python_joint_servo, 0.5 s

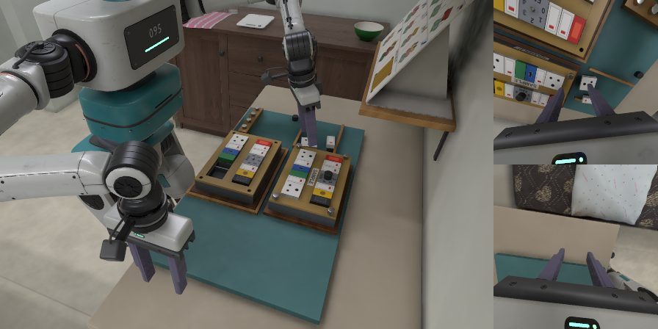R joints 80 79 -78 105 -91 92 -66, 408 -427 101, 0 0 -100, -100 -3 0, 56. L joints 103 23 -108 91 89 -79 -80, 526 113 102, 18 11 -98, -53 85 0, 59. Torso joints 352. Base. Camera 683 -689 658, -30 71 -64, 92 39 0
right.servo_j([1.394, 1.374, -1.360, 1.832, -1.594, 1.611, -1.146])
right.gripper.move(0.056)
left.servo_j([1.795, 0.394, -1.881, 1.585, 1.561, -1.380, -1.405])
left.gripper.move(0.059)
torso.move(0.352)
base.move(0.000, 0.000, 0.000)

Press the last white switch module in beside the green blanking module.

left.servo_j([1.787, 0.618, -1.946, 1.721, 1.320, -1.213, -1.756])
